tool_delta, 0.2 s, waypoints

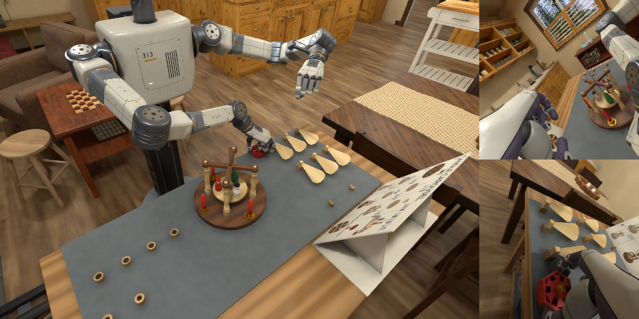R 93 715 838, 0 100 0, 100 0 7, 62, tips 15 8 125, 24 84 125, 6 85 125, -10 40 66, -21 39 59. L 206 456 795, -17 91 -37, 37 41 83, 18, tips 17 -24 107, 17 -70 108, 7 -44 74, -10 -40 66, -21 -39 59. Base. Camera 746, 1 68 74, 100 -2 0

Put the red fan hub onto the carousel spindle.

R500500500501500499492t500504500i500495500m500495500r500500500l501500498 L500500499500500500501t500500500i499500499m500500499r500500500l500500500 B500500500
